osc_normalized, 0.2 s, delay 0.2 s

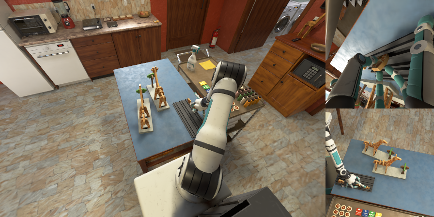R 553 -390 63, 50 -2 -87, 5 100 0, 28, tips 0 -22 147, 111 -36 131, 13 17 146, -13 18 147, -112 -36 130. Base. Camera 12 153 930, 57 -26 -78, -41 -91 0

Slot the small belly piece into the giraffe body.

[0.000, 0.000, 0.000, 0.000, 0.000, 0.000, 0.81, 0.000, 0.019, 0.001, 0.000, 0.000, 0.000, -0.007, -0.014, 0.001, 0.008, -0.011, 0.001, 0.000, 0.000, 0.000, 0.000, 0.000, 0.000]
